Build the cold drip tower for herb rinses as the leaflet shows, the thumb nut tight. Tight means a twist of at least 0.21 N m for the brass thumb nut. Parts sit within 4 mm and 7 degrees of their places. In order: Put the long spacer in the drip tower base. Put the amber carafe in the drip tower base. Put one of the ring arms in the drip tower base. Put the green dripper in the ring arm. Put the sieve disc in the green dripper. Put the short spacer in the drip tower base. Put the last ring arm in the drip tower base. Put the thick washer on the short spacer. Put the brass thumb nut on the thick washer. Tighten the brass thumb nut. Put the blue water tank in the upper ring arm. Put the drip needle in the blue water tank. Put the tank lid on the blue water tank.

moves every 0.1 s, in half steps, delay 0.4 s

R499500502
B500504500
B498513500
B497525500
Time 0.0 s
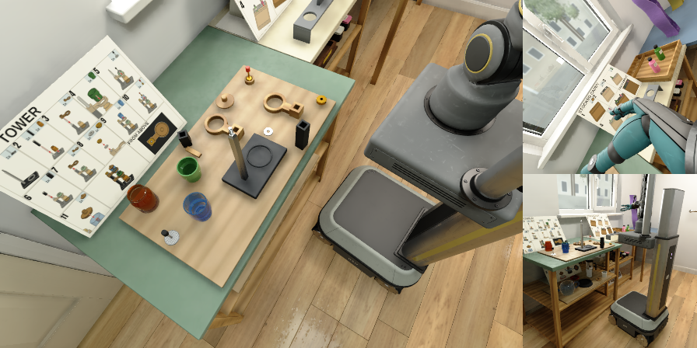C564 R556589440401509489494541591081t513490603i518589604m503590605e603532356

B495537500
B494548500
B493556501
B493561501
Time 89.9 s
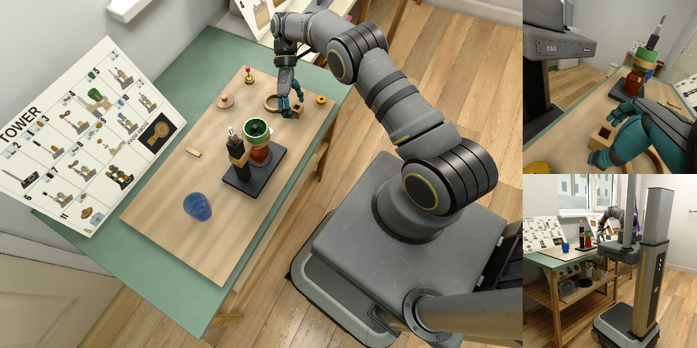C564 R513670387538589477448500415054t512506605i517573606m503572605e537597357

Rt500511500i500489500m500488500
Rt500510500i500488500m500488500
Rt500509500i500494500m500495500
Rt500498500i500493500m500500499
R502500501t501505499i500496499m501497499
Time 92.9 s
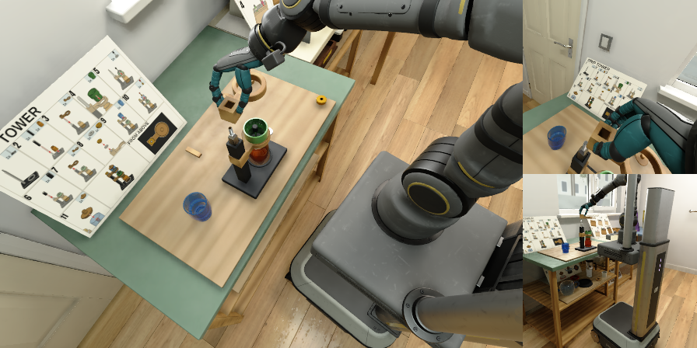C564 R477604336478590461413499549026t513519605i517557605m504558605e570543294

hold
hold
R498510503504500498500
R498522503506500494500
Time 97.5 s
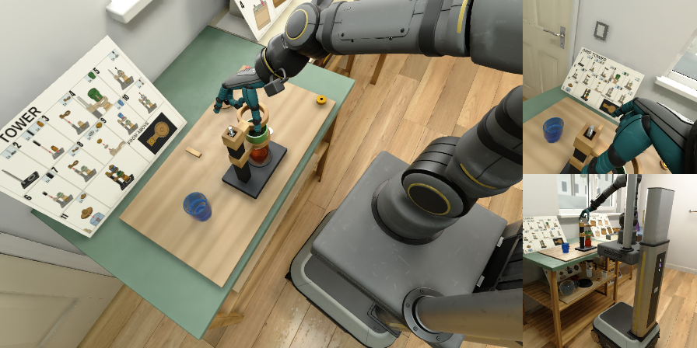C564 R481614339480591465414500550051t513497603i512584605m505537562e569543297

R541582596535468488500t500502497i500499497m501500500
R531604583531474490500t500500498i500501499m501500500
R518620564527480493500t500504499i501496498m500500499
R509632549522486494500t500499499i500499496m500500501
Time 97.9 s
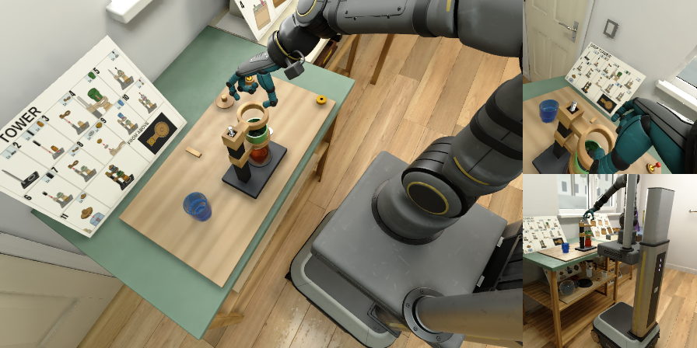C564 R489618353491596475406500534032t513509594i513571597m505537562e564543303

R502638536516492496500t500502499i500498499m499500500
R497642529514494496500t501506498i501495499m500500498
R496638523513496498500t500499500i500502500m500500501
R495630520513496498500t500497499i500501498m500500501
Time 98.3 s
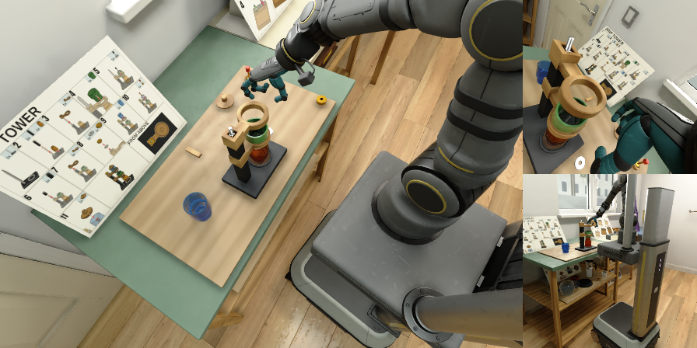C564 R493638365498599490402500521028t513512593i513568595m505537562e555546315

R497610517510498499500
R497586510
R497556505t500499500
R499530502
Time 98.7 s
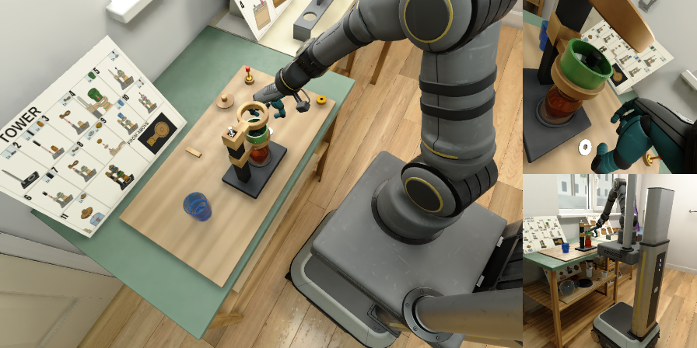C564 R492662370500600497402500517027t513512591i513568593m505537562e547554330

hold
hold
hold
R500512500t500503500i500497500
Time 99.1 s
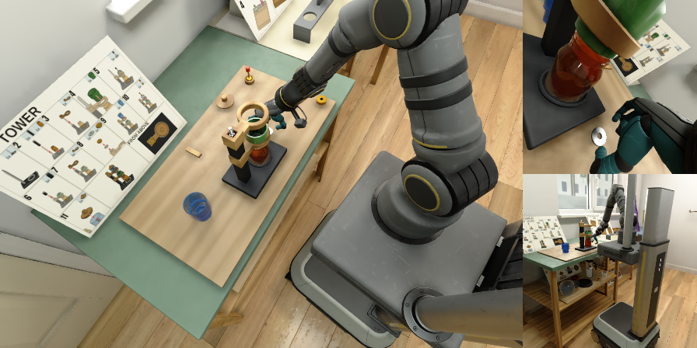C564 R492674372500600500401500517030t513510591i513569592m505537563e544560338

R500524500t500505500i500495500
R500522500t501505500
Rt501505500i501495500
Ri501495500
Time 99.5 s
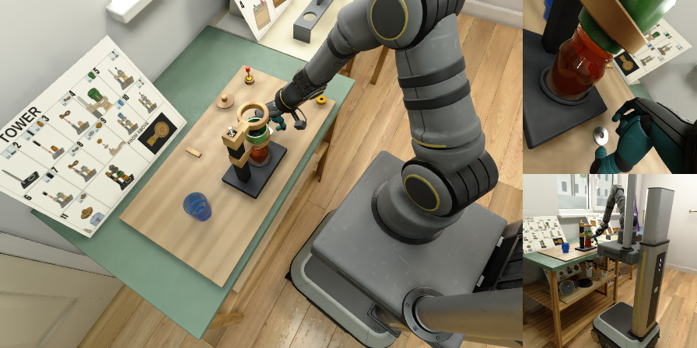C564 R492674372500600500401500517030t513510591i513568592m505537563e544561338

Ri500495500
Ri500495500
Rt500501500i500495500
Rt500502500i501495500
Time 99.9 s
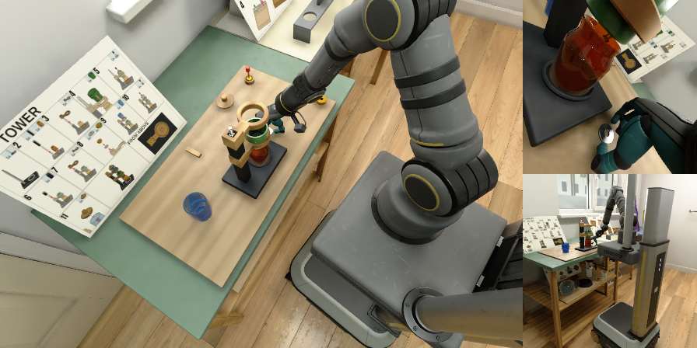C564 R492677372500600500401500517021t514516591i514562592m505537563e543562340

Rt501504500i501495500
Rt501505500i500499500
Ri500501500
Rt500501499i500498499
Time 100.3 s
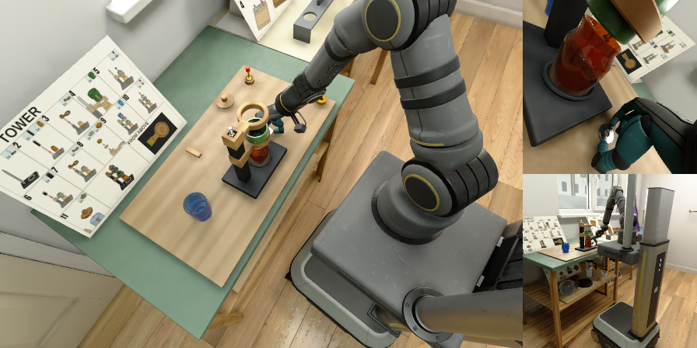C564 R492677371500600500401500517016t514518591i514556592m505537563e543562340

Rt500502498i501494498m500500498
Rm500500497
Rt500504499i501493498
Rm500500497
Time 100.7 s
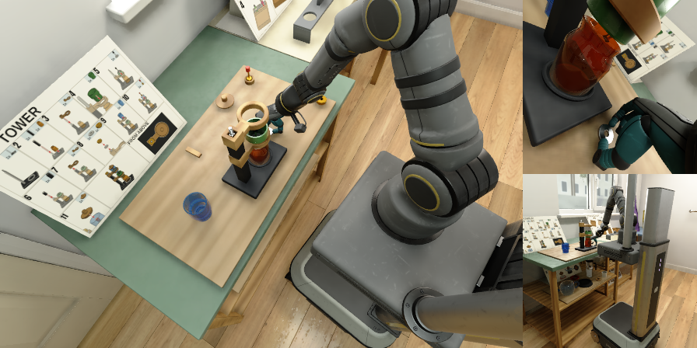C564 R492677372500600500401500517013t514521591i515556592m505537563e543562340

Rt500504498m500500497
R500490500
R500470500
R499438497m500500497
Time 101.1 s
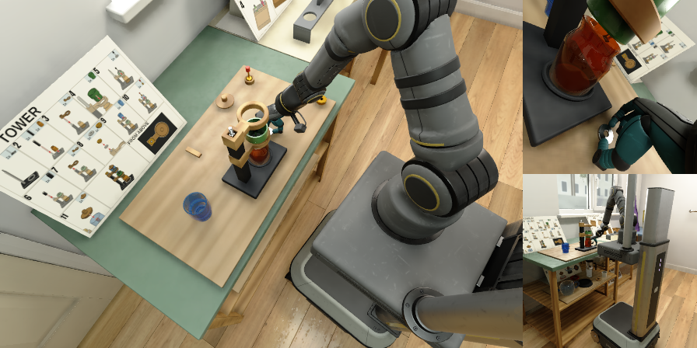C564 R492677372500600500401500517013t514520591i515555592m505537560e543562340

R500406493
R498380487
R498366483t499504498m500500498
R499358481
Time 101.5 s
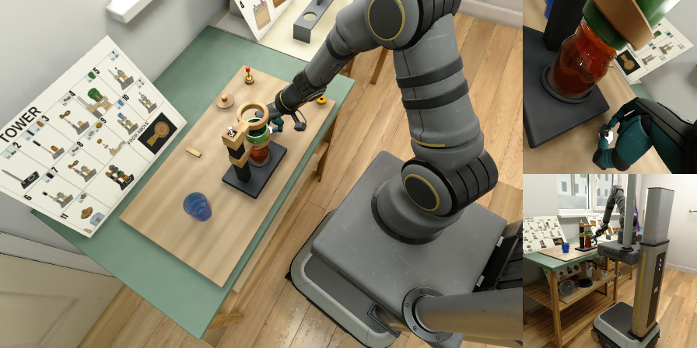C564 R492673371500600500401500517013t515520591i514555593m505537557e544559337

R498354480
R495354476
R491354472
R482364459
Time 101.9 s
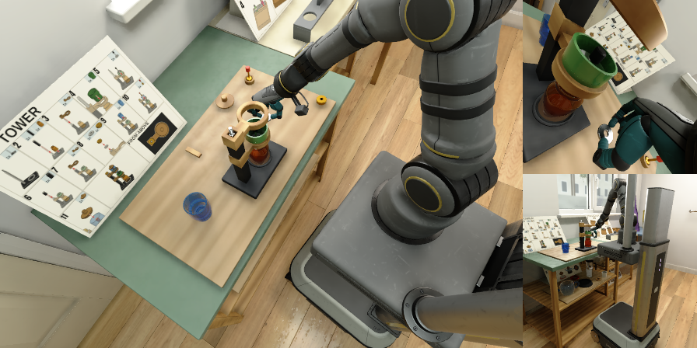C564 R492651369499600501401499517013t514521591i514555593m505537554e551549322

R466376443
R450404422
R437436401
R439462386
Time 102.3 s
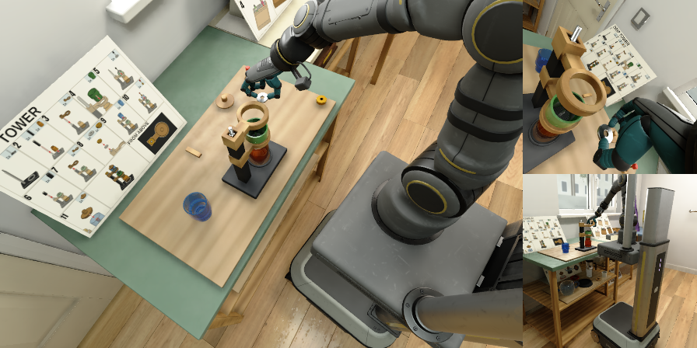C564 R490626364499600500401499517013t514521591i514555593m505537554e560544308

R451476381
R467488398500500500500
R481504424
R490512457
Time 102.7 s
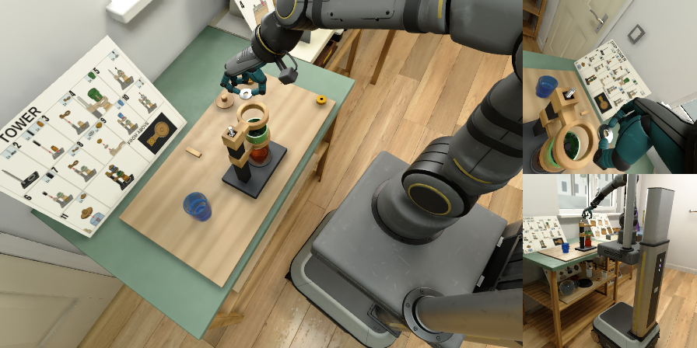C564 R481613348500600500401500517013t514521591i514555593m505537554e565543300

hold
R499504495t499502499i501494497m500501500
Rt499501499i501495497m500500501
Rm500500502
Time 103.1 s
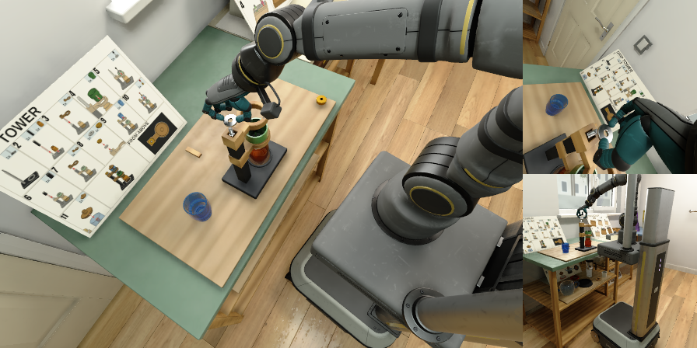C564 R477613333500600501401500517013t514521591i514555593m505537554e569543296

Rm500500503
hold
R498502503
R497506505
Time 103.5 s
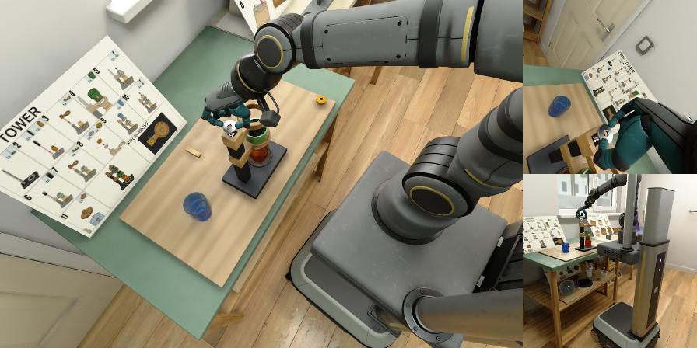C564 R476613332500600501401500517013t514520592i514555592m505537554e569543296

R498510503
R501512503
R501514503
R501514503
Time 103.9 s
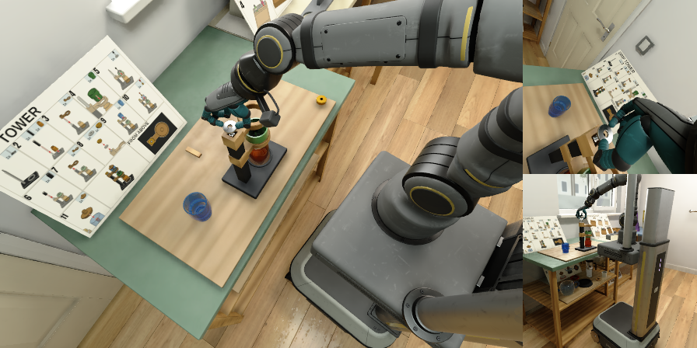C564 R476614333500600500401500517014t514520592i514555592m505537556e568543296

R499514502
R500514500
R500514500
R500514500
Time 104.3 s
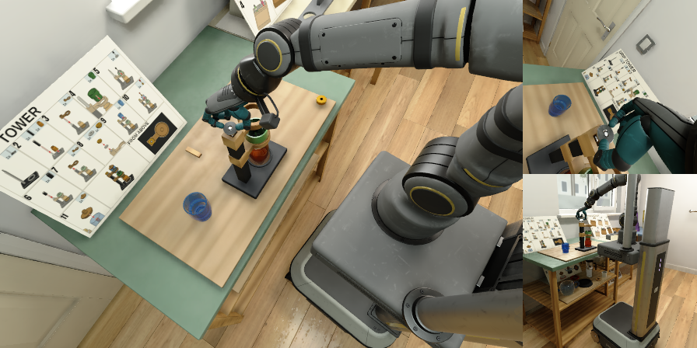C564 R476616333500600500401500517013t513520591i514555592m505537556e568543297

R499512502
R499508502t501502498
Ri501496499
R502502501
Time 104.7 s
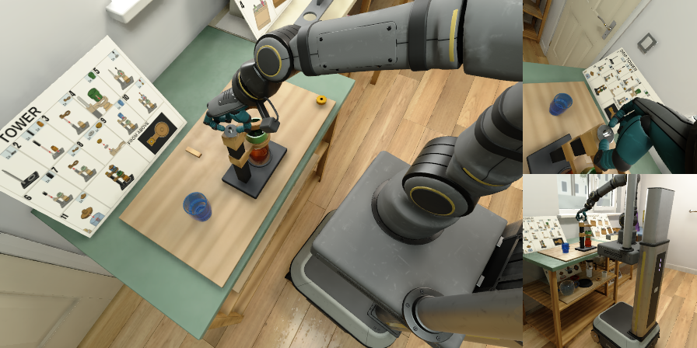C564 R476618333500600500401500517013t513520591i514555592m505537556e567543297

hold
Rt500501499m500499501
hold
R500500500i500497499
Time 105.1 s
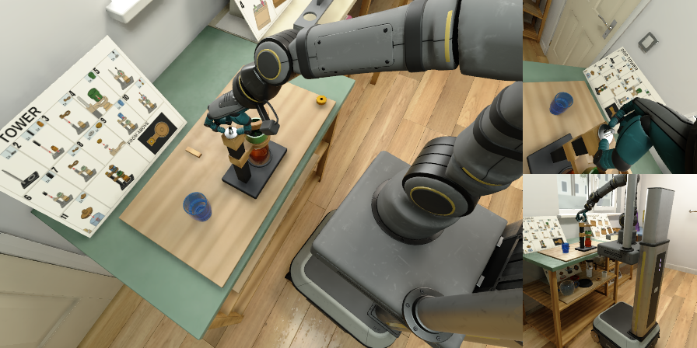C564 R476619333500600500401500517013t514520591i515555592m505537556e566543298

Rt500501500i500499500m500501499
R499494502t500499500i500501500m500501499
R499482502t500498500i500502500
R499474502t500497500i500503500
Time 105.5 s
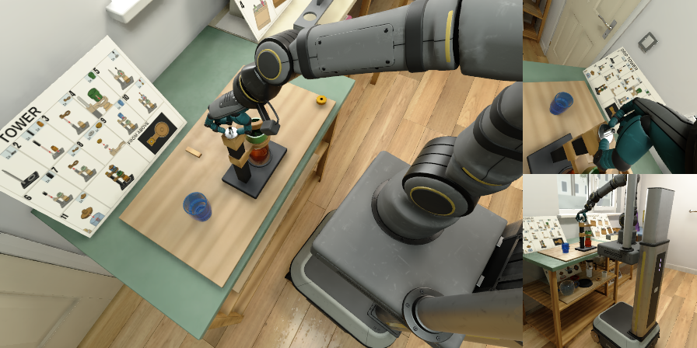C564 R476619333500600500401500517013t513520591i515555592m505537557e567543298

Rt499494500i499508499m500500502
Rt499491500i499511499m500499504
Rt498494500
Rt500497500m500499504
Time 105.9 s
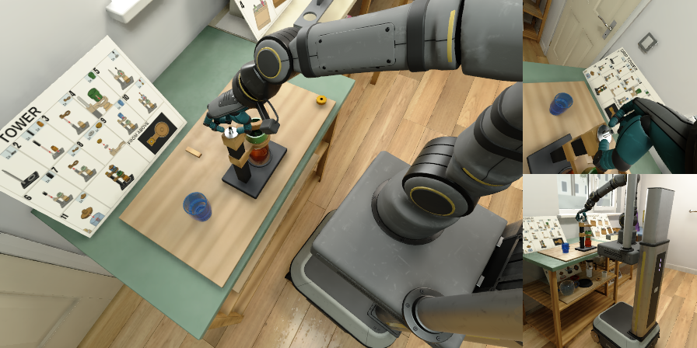C564 R476617333500600500401500517016t513519591i515557592m505537556e567543297

hold
Rm500500502
Rt501499501i499502503
Rt502494508i499507510
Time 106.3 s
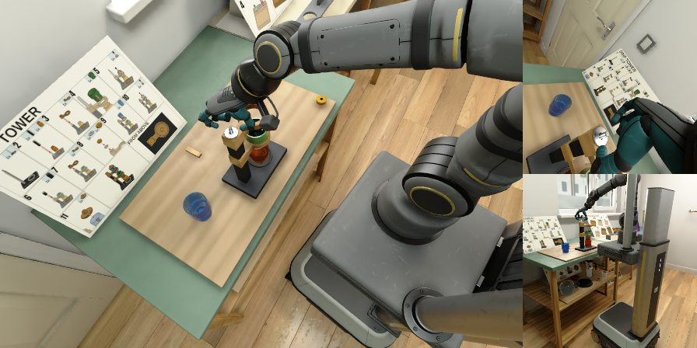C564 R476616333500600500401500517028t512511591i513567591m505536561e568543297

Rt502487513i499515513
Rt499482511i500517509
Rt501484505i501513503
Rt499490501
Rt499495499
hold
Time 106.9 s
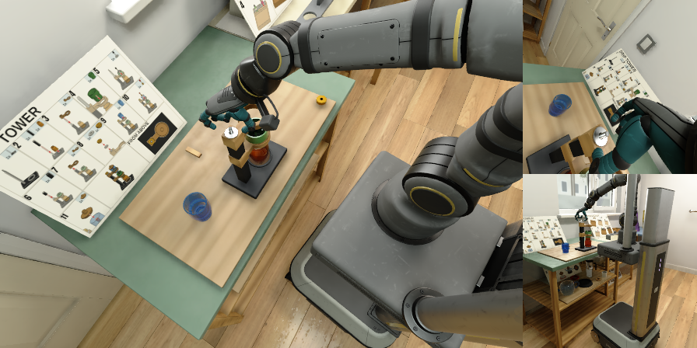C564 R476616333500600500401500517042t515503601i512580603m505536562e567543297

hold
R513496517t500507501i500493501
R528492535503500499500t500513501i500488501
R549492563t500516501i500484501
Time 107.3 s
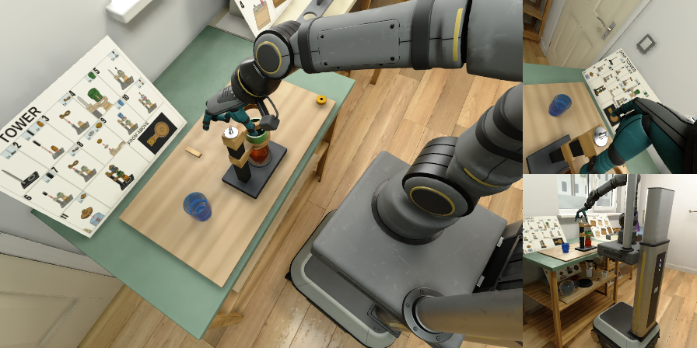C564 R476616333500600500401500517060t513490603i513589604m505536562e567543297

R567494583504502500500i500491501
R581506600504508500500i500494501m500500499
R587518609503512499500t500503500i500497500m500501500
R591530611501518498500t500504500m500501500
